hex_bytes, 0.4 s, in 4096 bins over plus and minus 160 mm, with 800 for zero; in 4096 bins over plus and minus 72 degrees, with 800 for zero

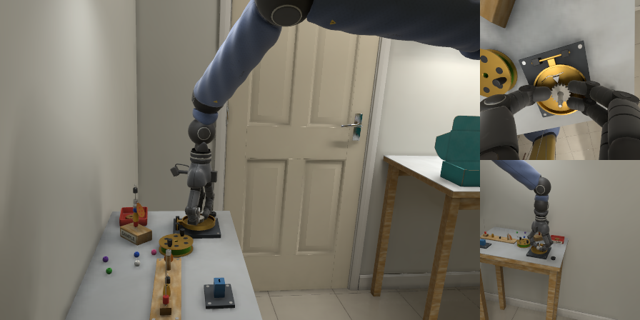R -100 473 1115, -2 100 -2, 20 2 98, 26, tips 0 -26 159, 15 22 160, -15 23 160. Base. Camera 505, 1 25 97, 100 -5 0

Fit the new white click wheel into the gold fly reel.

8017FE5EB800800800A078007518758009128C28009068C1800800800
